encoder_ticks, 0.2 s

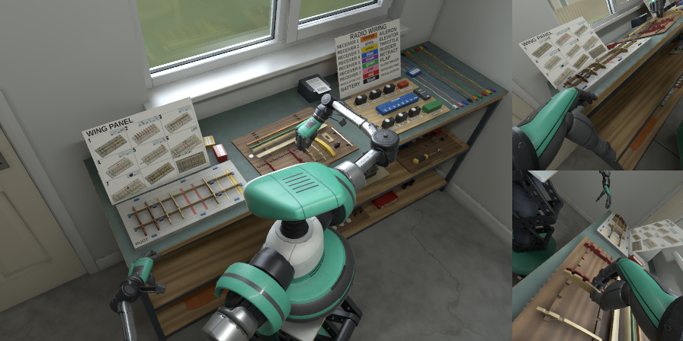R joints 88 111 -89 86 136 -87 -98, 284 -556 921, 2 8 -100, 38 92 8, 0, tips 16 39 124, 24 53 125, 7 52 126, -10 40 61, -21 40 55. L joints 48 85 -58 118 124 -36 -42, 423 205 873, -4 -36 -93, -62 74 -26, 96, tips 15 12 123, 21 -106 124, 4 -106 125, -13 -107 122, -28 -104 102. Torso joints 221. Base. Camera -156 567 2106, 34 -57 -75, -84 -55 4
3052,3315,1036,3023,3593,1062,935,0,16,39,124,24,53,125,7,52,126,-10,40,61,-21,40,55,2600,3018,1389,3392,3462,1637,1566,96,15,12,123,21,-106,124,4,-106,125,-13,-107,122,-28,-104,102,221,0,0,2048

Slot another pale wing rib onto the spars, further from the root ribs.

3069,3315,1030,3023,3586,1055,942,0,17,53,119,22,45,122,6,45,122,-10,40,58,-21,40,53,2599,3017,1388,3391,3462,1638,1564,96,15,12,123,21,-106,124,4,-106,125,-13,-107,122,-28,-104,102,222,0,0,2048
